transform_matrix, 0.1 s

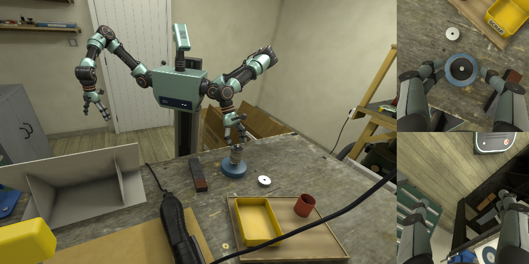R 411 -361 146, 0 0 -100, 0 100 0, 126, tips 0 -75 146, 12 74 147, -12 74 147. L 410 436 164, 25 44 -86, 87 -49 0, 67, tips 0 42 146, 12 -43 147, -12 -42 147. Base. Camera 1131 443 636, -82 -23 -52, -30 95 6
right matrix: -1.000 0.000 -0.002 0.411 0.000 1.000 0.001 -0.361 0.002 0.001 -1.000 0.146; gripper: 0.126; thumb: 0.000 -0.075 0.146; index: 0.012 0.074 0.147; middle: -0.012 0.074 0.147
left matrix: 0.420 0.874 0.247 0.410 0.755 -0.487 0.439 0.436 0.503 0.002 -0.864 0.164; gripper: 0.067; thumb: 0.000 0.042 0.146; index: 0.012 -0.043 0.147; middle: -0.012 -0.042 0.147
base: 0.000 0.000 0.000

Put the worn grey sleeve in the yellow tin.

right matrix: -1.000 0.000 -0.002 0.411 0.000 1.000 0.000 -0.362 0.002 0.000 -1.000 0.146
left matrix: 0.420 0.873 0.247 0.410 0.755 -0.487 0.439 0.436 0.504 0.002 -0.864 0.143; gripper: 0.063; thumb: 0.000 0.041 0.146; index: 0.012 -0.041 0.147; middle: -0.012 -0.041 0.147
